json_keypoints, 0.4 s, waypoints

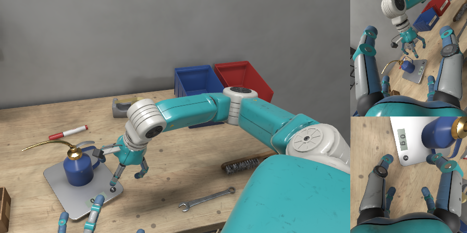R 464 -211 138, 38 7 -92, 29 -95 5, 81, tips 0 -46 131, 49 0 124, 0 49 123, -49 0 123. L 338 -12 250, 34 -94 -7, -94 -34 -5, 126, tips 0 73 123, 73 0 123, 0 -73 123, -73 0 123. Camera 80 185 777, 37 -66 -65, -86 -52 3
{"right": {"points": [418.8, -218.7, 249.2, 449.6, -162.5, 135.8, 479.3, -259.3, 141.2], "thumb": [0.0, -45.7, 130.6], "index": [48.8, 0.0, 123.5], "middle": [0.0, 49.0, 123.2], "ring": [-49.1, 0.0, 123.3]}, "left": {"points": [296.9, 100.4, 258.2, 269.6, -36.9, 246.4, 406.8, 13.0, 253.2], "thumb": [0.0, 72.7, 123.1], "index": [72.8, 0.0, 123.1], "middle": [0.0, -72.8, 123.1], "ring": [-72.8, 0.0, 123.1]}}

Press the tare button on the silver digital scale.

{"right": {"points": [419.9, -217.7, 249.7, 443.0, -141.3, 134.1, 485.7, -280.7, 142.8], "thumb": [0.0, -72.7, 123.6], "index": [73.2, 0.0, 122.9], "middle": [0.0, 72.2, 122.9], "ring": [-72.2, 0.0, 123.0]}, "left": {"points": [296.1, 100.4, 258.4, 268.9, -36.9, 246.5, 406.0, 13.0, 253.3]}}
